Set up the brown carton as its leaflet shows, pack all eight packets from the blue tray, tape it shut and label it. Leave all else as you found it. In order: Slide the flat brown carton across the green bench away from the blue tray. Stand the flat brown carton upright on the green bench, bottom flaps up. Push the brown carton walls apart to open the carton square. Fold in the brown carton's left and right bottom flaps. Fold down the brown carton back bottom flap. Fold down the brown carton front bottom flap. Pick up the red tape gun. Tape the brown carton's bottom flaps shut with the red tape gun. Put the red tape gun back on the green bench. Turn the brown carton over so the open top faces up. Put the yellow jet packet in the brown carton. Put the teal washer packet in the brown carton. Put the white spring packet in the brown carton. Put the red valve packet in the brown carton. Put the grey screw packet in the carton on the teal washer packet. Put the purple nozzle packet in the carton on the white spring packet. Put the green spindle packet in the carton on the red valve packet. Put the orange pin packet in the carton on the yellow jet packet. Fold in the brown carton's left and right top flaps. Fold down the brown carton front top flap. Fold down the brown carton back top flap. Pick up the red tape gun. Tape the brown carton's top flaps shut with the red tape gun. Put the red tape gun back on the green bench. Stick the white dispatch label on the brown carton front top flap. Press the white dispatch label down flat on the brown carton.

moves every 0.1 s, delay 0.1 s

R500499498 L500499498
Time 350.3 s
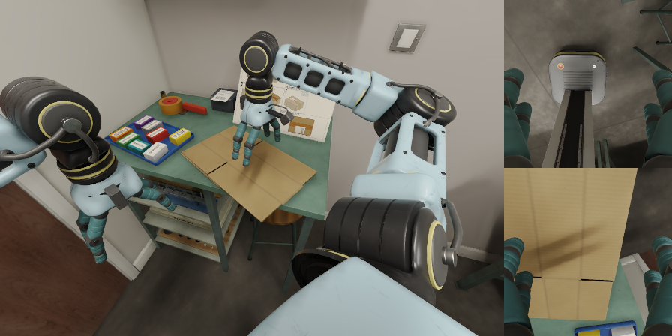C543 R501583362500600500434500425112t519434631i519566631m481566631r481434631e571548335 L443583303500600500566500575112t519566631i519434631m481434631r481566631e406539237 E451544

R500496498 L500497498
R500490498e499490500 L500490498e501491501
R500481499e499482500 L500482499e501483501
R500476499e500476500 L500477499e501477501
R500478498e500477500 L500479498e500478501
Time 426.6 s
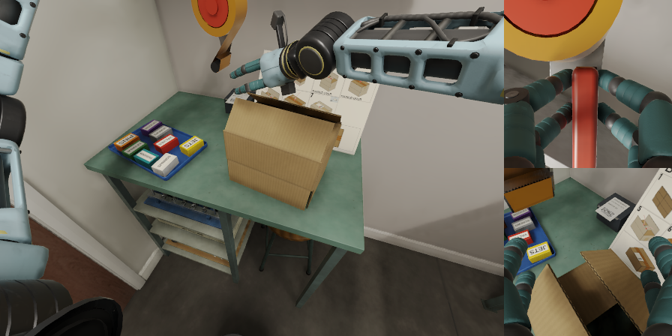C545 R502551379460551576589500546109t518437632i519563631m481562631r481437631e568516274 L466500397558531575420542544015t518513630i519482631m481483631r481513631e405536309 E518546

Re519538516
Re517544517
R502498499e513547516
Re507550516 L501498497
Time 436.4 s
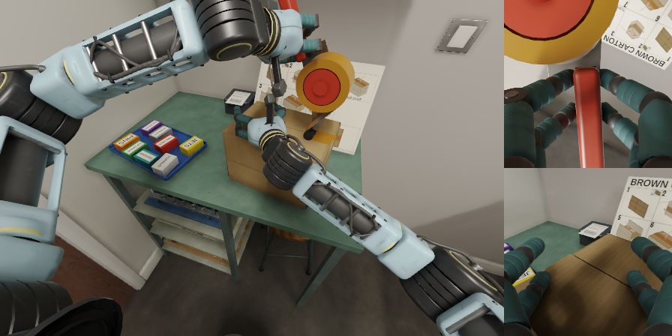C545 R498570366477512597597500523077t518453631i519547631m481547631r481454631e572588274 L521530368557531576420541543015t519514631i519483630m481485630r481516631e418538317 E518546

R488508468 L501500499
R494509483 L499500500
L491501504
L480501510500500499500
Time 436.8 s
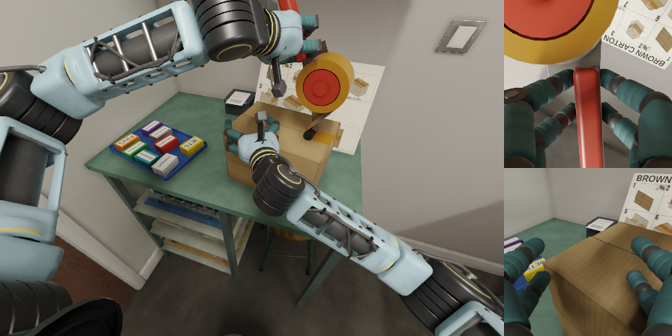C545 R495573359477512597597500523077t518453631i519547631m481547631r481453631e571592271 L520530368557531576420541543015t519514631i519483630m481485630r481516631e417538317 E518546

R500502499m500499500 L469503516499500497500e473507489
L461504520498500495500
L457506522497500494500t499470482i501545465m501542470r501454461
L457506523497500494500
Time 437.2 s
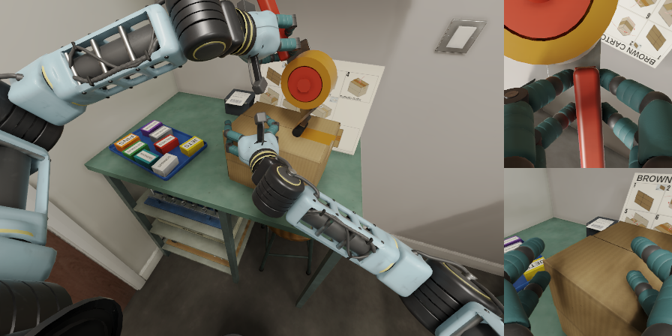C545 R495573359477512597597500523077t518453631i519547631m481548631r481453631e572592272 L509531374559530575422547542015t519514631i519483630m481485630r481516631e408541313 E518546

L457507523497500494500
L457507523497500495500
Rm500498501 L457507523497500495500
L457508523498499495500
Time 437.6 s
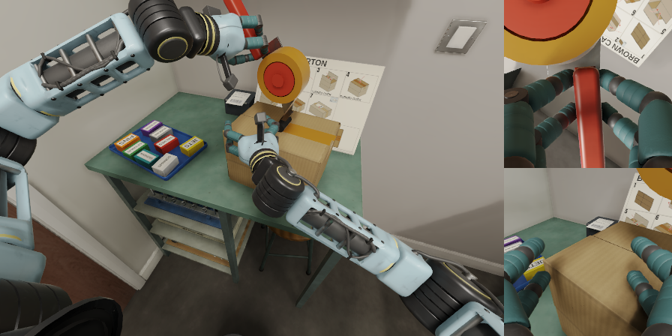C545 R495573359477512597597499523077t518453631i519547631m481548631r481453631e572592272 L495534382562529573427555540015t519514631i519483630m481485630r481516631e399545307 E518546

L457508523498499494500
L457509523498499494500
Rm500497500 L457509523498500495500
L458509523498500495500
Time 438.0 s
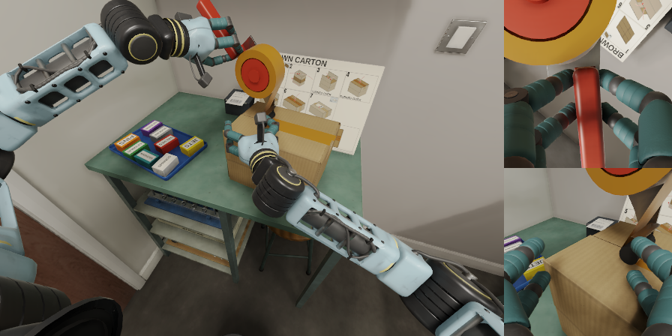C545 R495573359477512597597499523077t518453631i519547631m481548631r481453631e572592272 L481536389564527572431563537015t519514631i519483630m481485630r481516631e393548302 E518546

L458509523498500495500
L458510523497500495500
L458511522497500496500
L459510521498500495500
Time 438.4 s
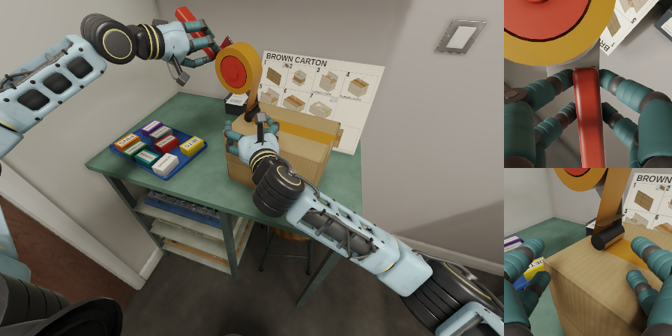C545 R495573359477512597597499523077t518453631i519547631m481547631r481453631e572592272 L468539397566525571437570534015t519514631i519483630m481485630r481516631e390550299 E518546

Rm500497500 L466509518497499494500
L473508514496499492500
R500502499 L480507511494499489500
L484508509493500486500m501542470r501454460
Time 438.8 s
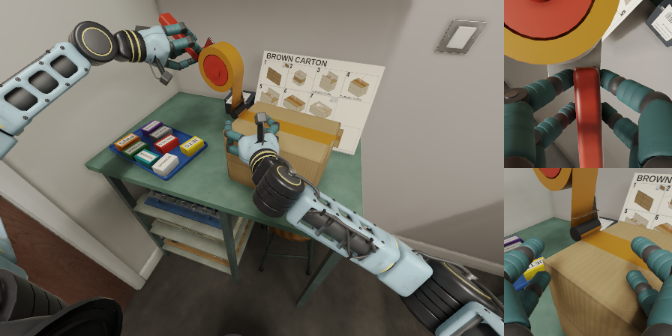C545 R495573358477512597597499523077t518453631i519547631m481547631r481453631e572592271 L458542402568522570444577530015t518515631i519484630m481484631r481515631e389552297 E518546

L488511506494500486500i501543467m501544469r501455462
R500502499 L493519503494500488500e497505498
Rm500496500 L499521499495500489500e498504497
L502518498494500489500
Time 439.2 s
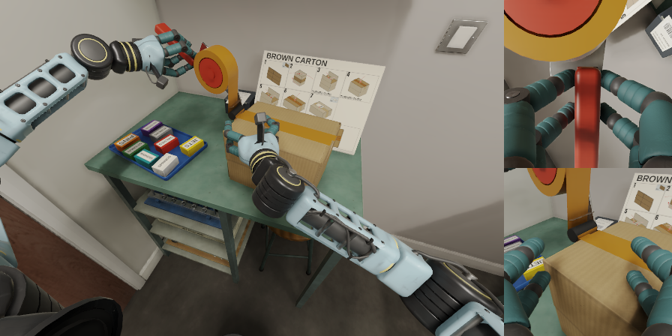C545 R495573358477512597597499523077t518453631i519547631m481548631r481453631e572592271 L455547404571517569455586524015t518515631i519484630m481484631r481515630e388554296 E518546

L503511497493500487500
L504507497492500486500t501468482i501542467m501545467r501457463
L504507497493500488500
R501502499 L505511497
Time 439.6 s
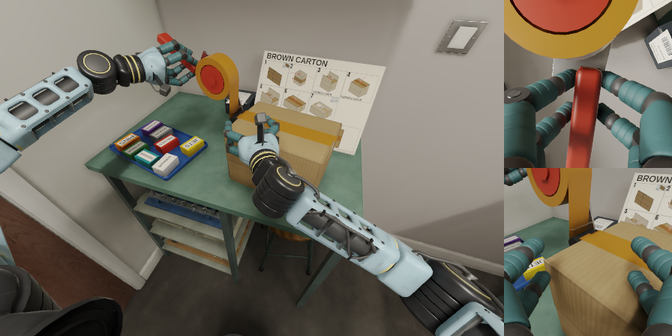C545 R496573358478512597597499523077t518453631i519547631m481549630r481453631e572592271 L455551404572513568466592519015t517516631i519485630m481481632r481512629e388555295 E518546

Rm500493501 L505515497m501547465r501459465
Rm500491501 L504518497
L504518497
Rm500490502 L505518497
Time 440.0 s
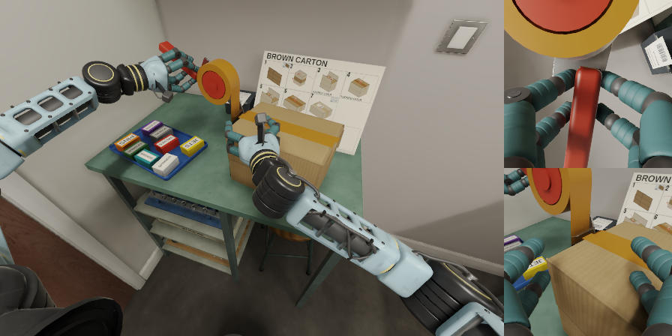C545 R496573358478512597597499522077t518453631i519547631m481550630r481453631e572592271 L455557404572513568467593518015t517516631i519485630m481481632r481512629e388557295 E518546

Rm500489502 L505513497499501498500r500460466
L505507497
Rm500488501
Rm500488501
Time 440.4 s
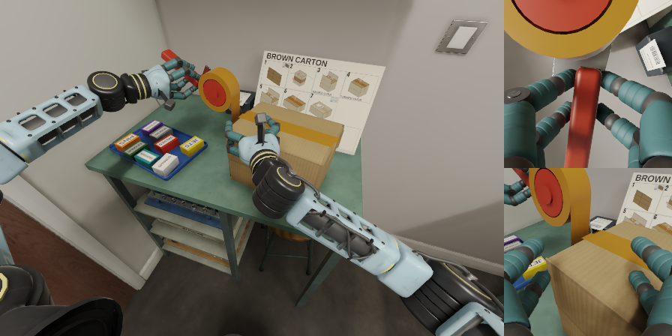C545 R496573358478512597597499522077t518453631i519547631m481549631r481453631e572592271 L455561404572513568466592519015t517516631i519485630m481481632r481512629e387558295 E518546

Rm500488501
Rm500488501
Rm500487501
hold
Rm500486501 L501494500501500503500
R499501500 L495486503506500512500
R503493497m500486501 L490471505510500519500
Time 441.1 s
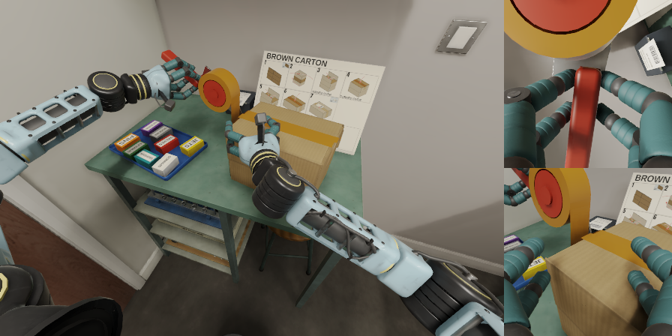C545 R496573358478512597597499522077t518453631i519547631m481546631r481453631e572592271 L454560404572515568462590521015t517515631i519484630m481482632r481513630e387557295 E518546

R511480493 L487454506511500520500m500548464r500459467
R526468486499498501500m500493500e523489500 L487440505510500518500
R542462479497497500500m500504500e539483495 L490429503508500515500e511480514
R559469472493495498500m500509499e555481486 L493427501506499512500e513478516
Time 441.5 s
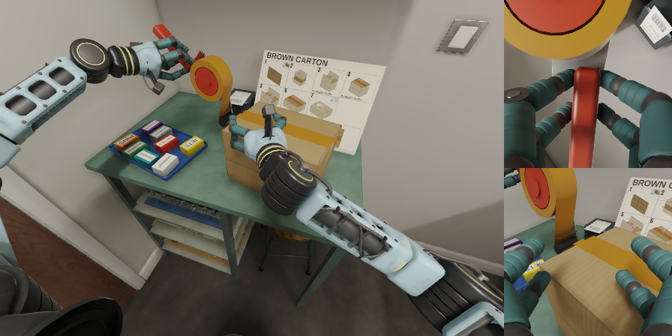C545 R502566355476513596597500524077t518453631i519547631m481537632r481453631e579589270 L450544406568522570443576531015t518515631i519484630m481482631r481513630e390553297 E518546

R570483469490493496500m500510499e566481472 L497431500504499508500
R576497467487491495500e571480459 L499447499
R579504466486491494500e571476447 L499468498
R579507466485490494500e567471439 L499485498
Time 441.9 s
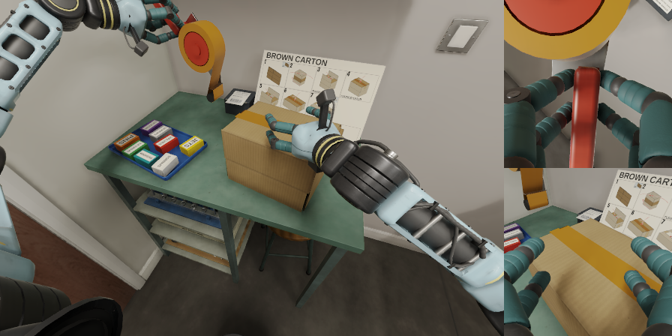C545 R525563345469526591595499532077t518453631i519547631m481546631r481453631e600583259 L448526407566525571437570533015t518515631i519484630m481482631r481513630e393546302 E518546

R579508466485490494500e560467432
R573507468486491495500e548467433
R564505472488493496500
R547503480491495497500
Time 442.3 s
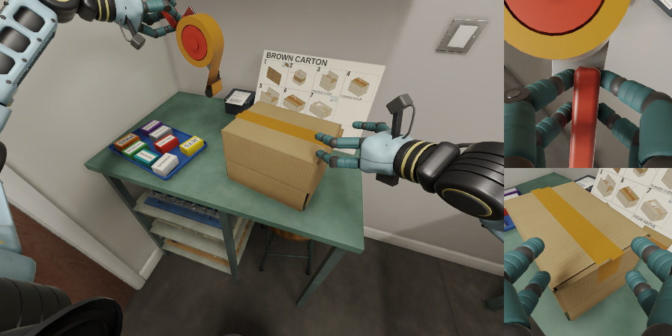C545 R548566335462542582591499542077t518453631i519547631m481546631r481453631e617573238 L448525407566525571437570534015t518515631i519484630m481482631r481513630e393546302 E518546

R528501488 L501499498
hold
hold
hold
